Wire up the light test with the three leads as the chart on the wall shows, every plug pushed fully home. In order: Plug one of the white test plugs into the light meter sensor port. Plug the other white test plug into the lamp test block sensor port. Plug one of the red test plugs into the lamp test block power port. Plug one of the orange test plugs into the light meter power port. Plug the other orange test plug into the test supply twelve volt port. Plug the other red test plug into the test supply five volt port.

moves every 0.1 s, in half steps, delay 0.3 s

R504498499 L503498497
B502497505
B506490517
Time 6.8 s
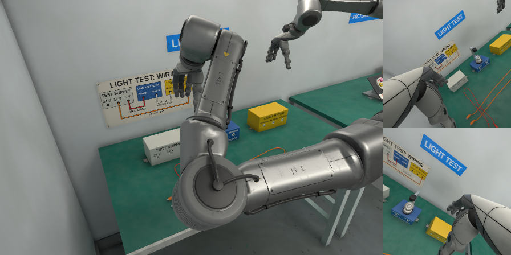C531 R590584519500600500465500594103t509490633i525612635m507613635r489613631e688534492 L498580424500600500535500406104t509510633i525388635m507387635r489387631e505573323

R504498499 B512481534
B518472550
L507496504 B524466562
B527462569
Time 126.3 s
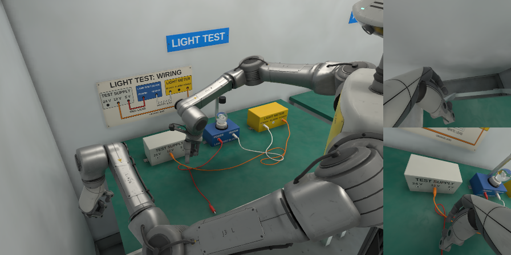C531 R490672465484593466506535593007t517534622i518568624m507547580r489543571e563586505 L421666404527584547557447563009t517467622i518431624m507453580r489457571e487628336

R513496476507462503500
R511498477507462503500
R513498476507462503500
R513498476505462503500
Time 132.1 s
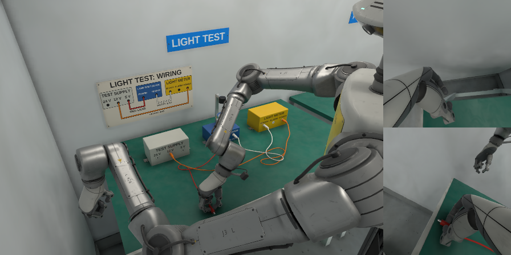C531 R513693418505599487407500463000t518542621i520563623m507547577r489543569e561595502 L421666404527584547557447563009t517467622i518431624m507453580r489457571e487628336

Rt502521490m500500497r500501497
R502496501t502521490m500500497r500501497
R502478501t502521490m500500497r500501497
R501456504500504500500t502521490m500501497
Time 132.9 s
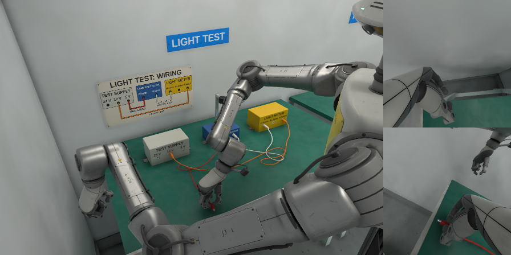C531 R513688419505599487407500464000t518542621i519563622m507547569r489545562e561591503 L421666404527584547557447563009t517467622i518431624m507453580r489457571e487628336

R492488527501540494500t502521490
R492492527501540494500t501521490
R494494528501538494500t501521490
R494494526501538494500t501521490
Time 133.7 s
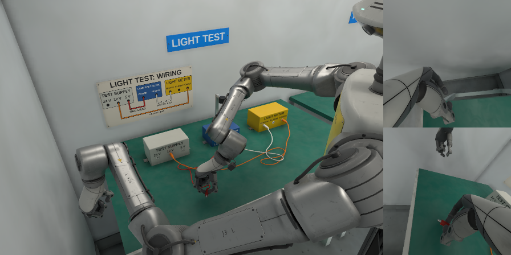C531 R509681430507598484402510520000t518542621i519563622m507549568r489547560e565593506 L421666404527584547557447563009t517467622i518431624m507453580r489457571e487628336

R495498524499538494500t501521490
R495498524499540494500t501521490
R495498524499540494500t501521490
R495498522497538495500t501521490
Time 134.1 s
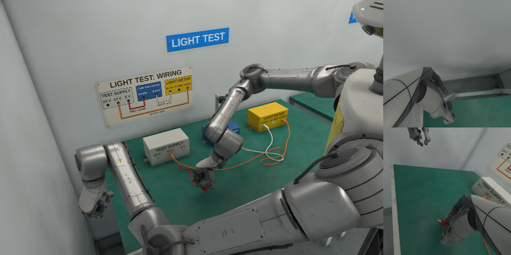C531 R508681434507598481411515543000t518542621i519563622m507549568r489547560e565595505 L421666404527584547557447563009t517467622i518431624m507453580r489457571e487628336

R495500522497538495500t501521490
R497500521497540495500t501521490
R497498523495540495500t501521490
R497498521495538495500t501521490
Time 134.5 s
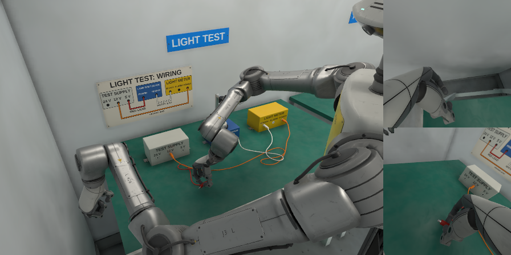C531 R506681440506597477430520568000t518542621i519563622m507549568r489547560e565598504 L421666404527584547557447563009t517467622i518431624m507453580r489457571e487628336

R495500524495538497500t501521490
R497500521495538497500t501521490
R497500521495540497500t501521490
R497500521495540497500t501521490
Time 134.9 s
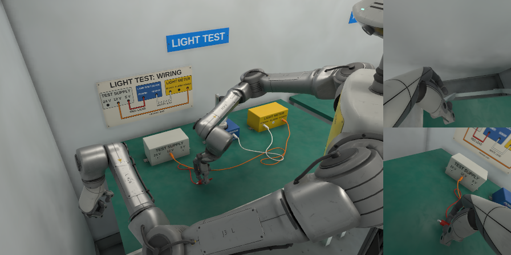C531 R505681444502596472452525584000t518542621i519563622m507549568r489547560e565600504 L421666404527584547557447563009t517467622i518431624m507453580r489457571e487628336

R497500521493538497500t501521490
R497498523494538499500t501521490
R497498523494538499500t501521490
R497500523494540499500t501521490
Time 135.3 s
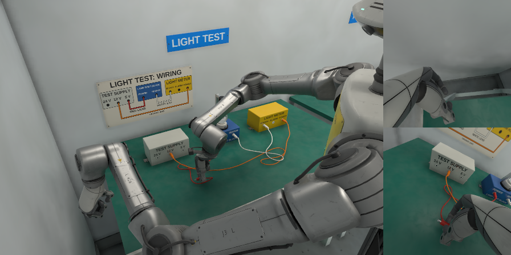C531 R504681448495595469479530593000t518542621i519563622m507549568r489547560e566602503 L421666404527584547557447563009t517467622i518431624m507453580r489457571e487628336

R497500521494538499500t501521490
R497500521494538499500t501521490
R499500521494540501500t501521490
R497500521494540501500t501521490
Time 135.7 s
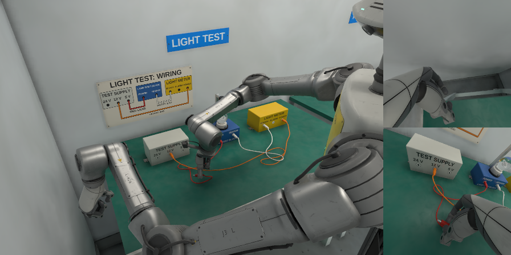C531 R502681453487593466505535594000t518542621i519563622m507549568r489547560e568605504 L421666404527584547557447563009t517467622i518431624m507453580r489457571e487628336

R497498521494538501500t500521490
R497498523493538504500t500521490
R497500523493540504500t500521490
R497502523495540503500t500521490
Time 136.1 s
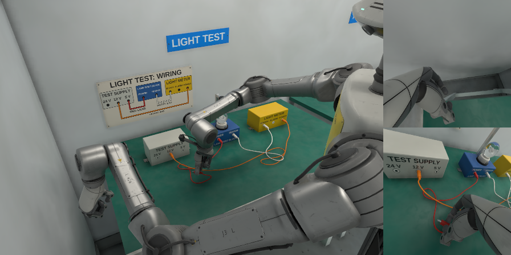C531 R501681458477592467531539587000t518542621i519563622m507549568r489547560e569607504 L421666404527584547557447563009t517467622i518431624m507453580r489457571e487628336

R497500523495538503500t500521490
R497500523495538505500t500521490
R495500524495540505500t500521490
R496500526495540505500t500521490
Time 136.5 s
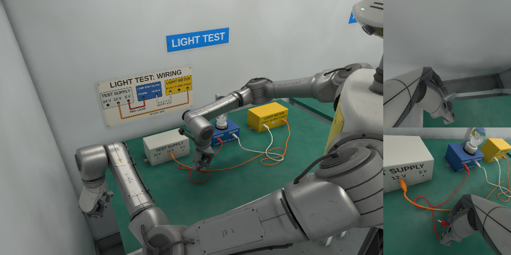C531 R500682463466590471553544573000t518542621i519563622m507549568r489547560e572610505 L421666404527584547557447563009t517467622i518431624m507453580r489457571e487628336

R494502528495538505500t500521490
R494504528495538505500t500521490
R495504530497540507500t500521490e509518496
R493504532497538507500t500521490
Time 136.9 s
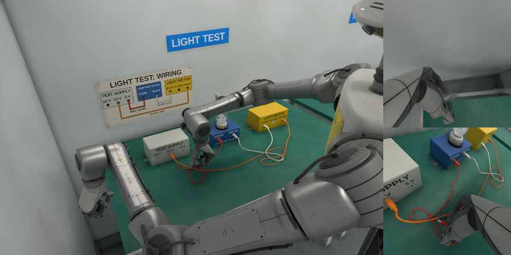C531 R498682468456587479569548554000t518542621i519563622m507549568r489547560e574612505 L421666404527584547557447563009t517467622i518431624m507453580r489457571e487628336

R494506534499524504500t500521490
R493506532499510502500t500521490
R497504521t500521490
Rt500521490
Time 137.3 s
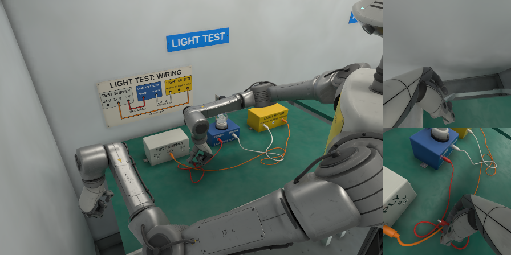C531 R496683476448585490579552532000t518542621i519563622m507549568r489547560e577615505 L421666404527584547557447563009t517467622i518431624m507453580r489457571e487628336

Rt500521490i505478488
Rt500521490
Rt500521490
Rt500522490i505478487
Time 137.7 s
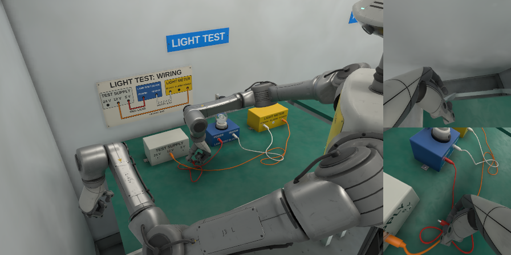C531 R495684479447585490579553530000t518542621i519563622m507549568r489547560e577615506 L421666404527584547557447563009t517467622i518431624m507453580r489457571e487628336

Rt500522490
R502498500500502500500t500522490
Rt500522490
Rt500522489
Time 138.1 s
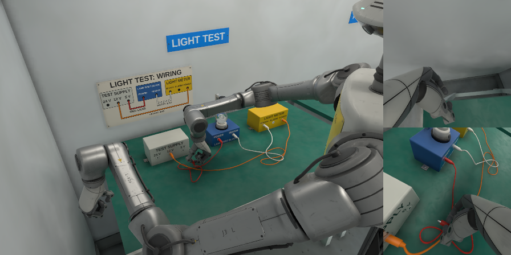C531 R495684479447584490579553530000t518542621i519563623m507549568r489547560e577615506 L421666404527584547557447563009t517467622i518431624m507453580r489457571e487628336

Rt500522489
Rt500522489
Rt500522490
Rt500522490
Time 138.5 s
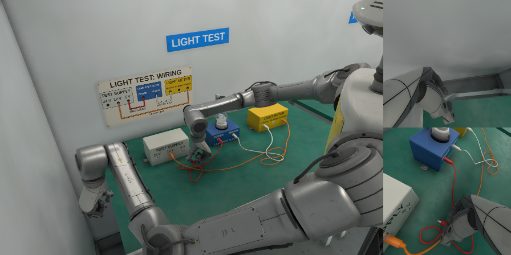C531 R495684479447585491580553530000t518542621i519563623m507549568r489547560e577615506 L421666404527584547557447563009t517467622i518431624m507453580r489457571e487628336

R500498502t500522490
R492498518502498501500t500522489
R481498535t500522489
R477498544502496501500t500522489
R476498547504496501500t499522490
R476498547505498503500t499522490
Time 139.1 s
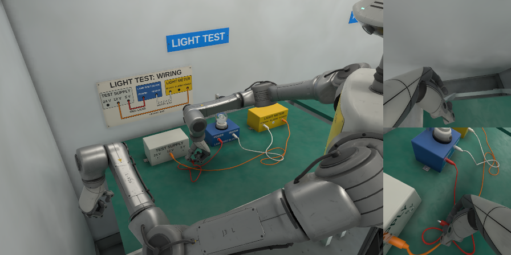C531 R494684482447584491579553531000t518542621i519563623m507549568r489547560e577614506 L421666404527584547557447563009t517467622i518431624m507453580r489457571e487628336

R479498544505498503500t499522490
R485498532t499522489
R492496520t499522489
R495496513t499522489
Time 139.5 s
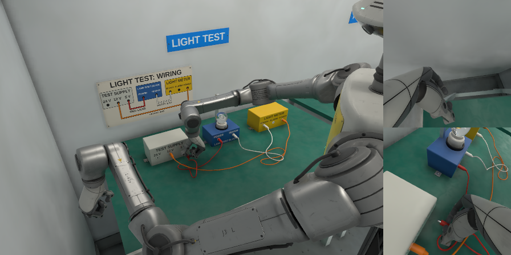C531 R488684492447584492578553533000t518542621i519562623m507549568r489547560e575612506 L421666404527584547557447563009t517467622i518431624m507453580r489457571e487628336

R496498511t499522490
R496498511t499522490
R495498515t499522490
R494500518t499522490
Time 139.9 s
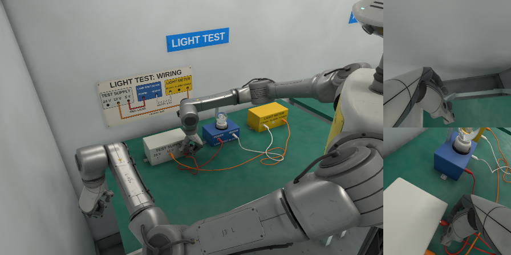C531 R486684496446584492578553534000t518542621i519562623m507549568r489547560e574611506 L421666404527584547557447563009t517467622i518431624m507453580r489457571e487628336

R492500520t499522490
Rt499522490
Rt502522489i504479487
Rt502522489
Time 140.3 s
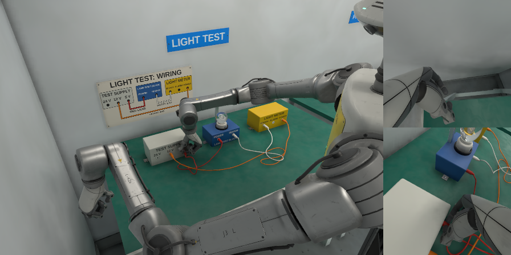C531 R485684497446584492578553535000t518542621i519563623m507549568r489547560e574611505 L421666403527584547557447563009t517467622i518431624m507453580r489457571e487628336

Rt502522489
Rt502522490
Rt502522490
Rt502522490
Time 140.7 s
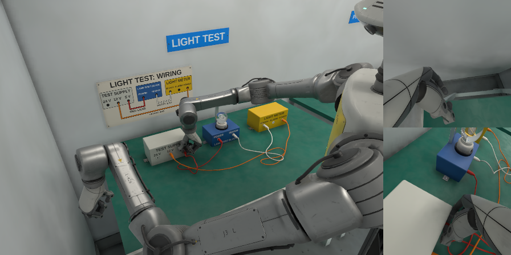C531 R485684498446584492578553534000t518542621i520563623m507549568r489547560e573610505 L421666403527584547557447563009t517467622i518431624m507453580r489457571e487627336

Rt502522490i503479487
Rt501517493i502483491
R499502506t501506498i501494497
R501502504t500499500i499500500
R500502502i499501500
R502500500i499501500
R503498497t500500499
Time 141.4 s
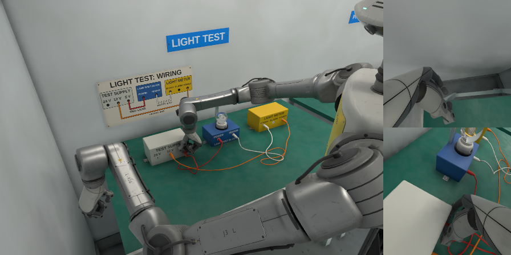C531 R485684498446584492578553534000t518541621i522563623m507549568r489547560e573610505 L421666404527584547557447563009t517467622i518431624m507453580r489457571e487627336

R505494497t500498500i499503500
R512486497t499493500i499507500m500499504r500499503
R518476498t499492500i499507500m500499506r500497507
R531458491t499494500i499503500m500500506r500497507
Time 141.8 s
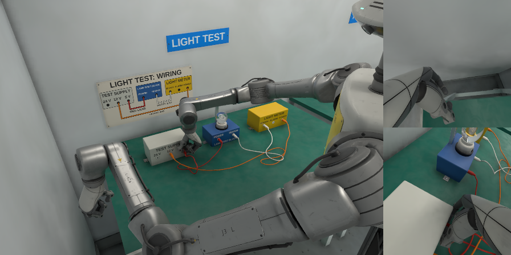C531 R485684499446584492578553534002t518539621i520565623m507549568r489547560e574610506 L421666404527584546557447563009t517467622i518431624m507453580r489457571e487628336

R540442476t500497501m499500507r500498506
R547428456m499500506r500499504
R550422439i499500501r500500503e516482517
R548422431m500500502
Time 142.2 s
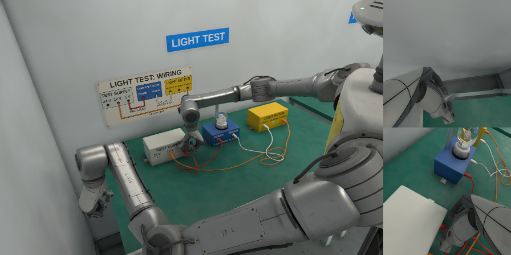C531 R488679498446584492578553534012t517531621i519572623m507548573r489544566e577608509 L421666404527584547557447563009t517467622i518431624m507453580r489457571e487628336

R545426428
R538434436
R531446448m500500501
R519470469
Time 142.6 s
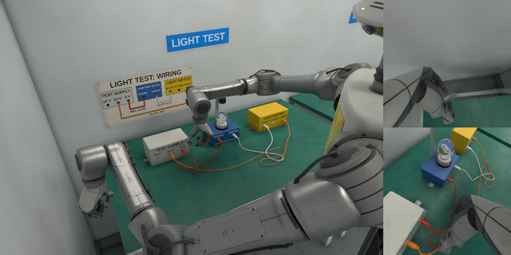C531 R498664487446584493577553535013t516530622i518572624m506547579r489543571e582604513 L421666404527584547557447563009t517467622i518431624m507453580r489457571e487628336

R507488488
hold
hold
hold
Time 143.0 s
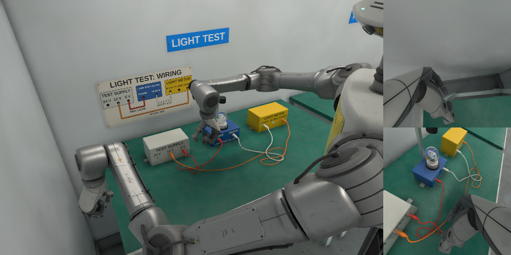C531 R504654477446584493577553535013t516530622i518572624m507547580r489544571e582601514 L421666404527584547557447563009t517467622i518431624m507453580r489457571e487628336

hold
R501498498
R501498496
hold
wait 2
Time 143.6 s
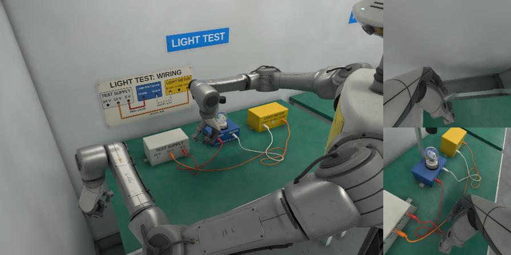C531 R504654476446584492578553534013t516530622i518572624m507547580r489544571e581600514 L421666404527584547557447563009t517467622i518431624m507453580r489457571e487628336

hold
hold
hold
hold
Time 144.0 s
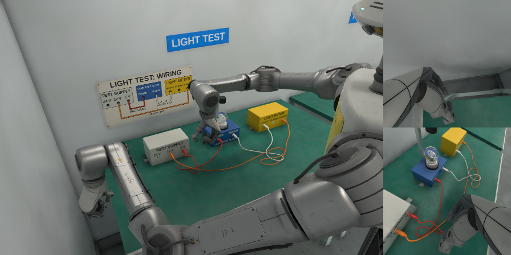C531 R504654476446584492578553534013t516530622i518572624m507547580r489544571e581601514 L421666404527584547557447563009t517467622i518431624m507453580r489457571e487628336

hold
hold
hold
hold
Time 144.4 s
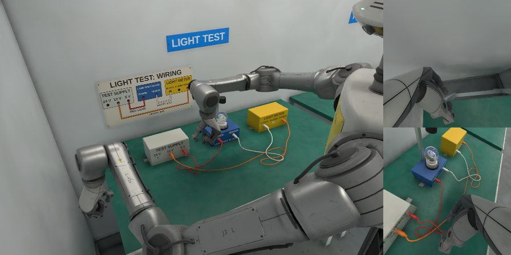C531 R504654476446584492578553534013t516530622i518572624m507547580r489544571e581601514 L421666404527584547557447563009t517467622i518431624m507453580r489457571e487628336

done
